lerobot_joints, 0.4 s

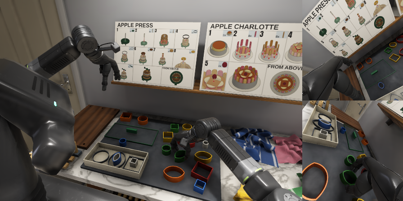R joints 68 46 -61 95 81 -64 -13, 530 -168 908, 0 0 -100, 58 82 0, 47, tips 15 16 124, 24 78 125, 6 78 125, -10 40 66, -22 39 59. L joints 112 32 -71 84 74 -97 49, 554 151 1205, 0 0 -100, -100 0 0, 96, tips 15 12 123, 23 -106 124, 6 -106 125, -10 -40 66, -21 -39 60. Torso joints 269. Base. Camera -76 -231 1505, 83 27 -48, 30 -95 -2
{"right_j1.pos": 67.8, "right_j2.pos": 46.4, "right_j3.pos": -61.0, "right_j4.pos": 95.0, "right_j5.pos": 81.1, "right_j6.pos": -64.4, "right_j7.pos": -13.2, "right_grip.pos": 49, "right_thumb_x.pos": 14.9, "right_thumb_y.pos": 15.6, "right_thumb_z.pos": 124.2, "right_index_x.pos": 23.7, "right_index_y.pos": 78.1, "right_index_z.pos": 125.2, "right_middle_x.pos": 5.9, "right_middle_y.pos": 77.5, "right_middle_z.pos": 125.0, "right_ring_x.pos": -10.2, "right_ring_y.pos": 40.2, "right_ring_z.pos": 65.5, "right_little_x.pos": -21.7, "right_little_y.pos": 39.1, "right_little_z.pos": 59.1, "left_j1.pos": 112.4, "left_j2.pos": 31.8, "left_j3.pos": -71.0, "left_j4.pos": 84.2, "left_j5.pos": 73.8, "left_j6.pos": -97.4, "left_j7.pos": 48.8, "left_grip.pos": 100, "left_thumb_x.pos": 15.1, "left_thumb_y.pos": 12.3, "left_thumb_z.pos": 123.0, "left_index_x.pos": 23.2, "left_index_y.pos": -105.6, "left_index_z.pos": 124.3, "left_middle_x.pos": 5.9, "left_middle_y.pos": -106.2, "left_middle_z.pos": 125.3, "left_ring_x.pos": -10.1, "left_ring_y.pos": -40.4, "left_ring_z.pos": 65.8, "left_little_x.pos": -21.3, "left_little_y.pos": -39.2, "left_little_z.pos": 59.5, "t1.pos": 269.1, "forward.pos": 0.0, "left.pos": 0.0, "turn_left.pos": 0.0}

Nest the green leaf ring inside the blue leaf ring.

{"right_j1.pos": 67.5, "right_j2.pos": 46.4, "right_j3.pos": -61.1, "right_j4.pos": 94.9, "right_j5.pos": 80.9, "right_j6.pos": -64.1, "right_j7.pos": -13.4, "right_grip.pos": 42, "right_thumb_x.pos": 14.9, "right_thumb_y.pos": 20.6, "right_thumb_z.pos": 124.2, "right_index_x.pos": 23.7, "right_index_y.pos": 73.1, "right_index_z.pos": 125.2, "right_middle_x.pos": 5.9, "right_middle_y.pos": 72.5, "right_middle_z.pos": 125.0, "right_ring_x.pos": -10.2, "right_ring_y.pos": 40.2, "right_ring_z.pos": 65.7, "right_little_x.pos": -21.3, "right_little_y.pos": 39.0, "right_little_z.pos": 58.5, "left_j1.pos": 112.4, "left_j2.pos": 31.8, "left_j3.pos": -71.0, "left_j4.pos": 84.2, "left_j5.pos": 73.8, "left_j6.pos": -97.4, "left_j7.pos": 48.8, "left_grip.pos": 100, "left_thumb_x.pos": 15.1, "left_thumb_y.pos": 12.0, "left_thumb_z.pos": 123.1, "left_index_x.pos": 23.1, "left_index_y.pos": -105.7, "left_index_z.pos": 124.2, "left_middle_x.pos": 6.0, "left_middle_y.pos": -106.2, "left_middle_z.pos": 125.3, "left_ring_x.pos": -10.4, "left_ring_y.pos": -40.6, "left_ring_z.pos": 66.1, "left_little_x.pos": -21.0, "left_little_y.pos": -39.3, "left_little_z.pos": 59.5, "t1.pos": 269.1, "forward.pos": -0.1, "left.pos": -0.1, "turn_left.pos": 0.0}
